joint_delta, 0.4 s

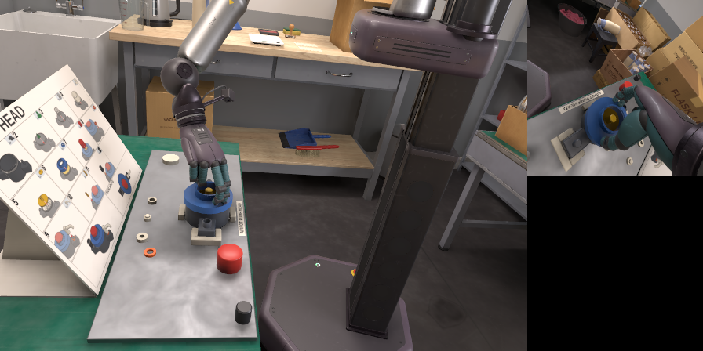R joints 3 97 53 75 141 -45 84, 390 318 83, -1 0 -100, -73 68 0, 74, tips 14 2 124, 24 92 125, 7 89 124, -10 41 60, -22 40 54. Torso joints 882. Camera 198 975 512, 11 -87 -49, -97 -19 12

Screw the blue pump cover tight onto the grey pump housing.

R505482503519501501509499t501502500i499497501m499504501r501498504l501498504
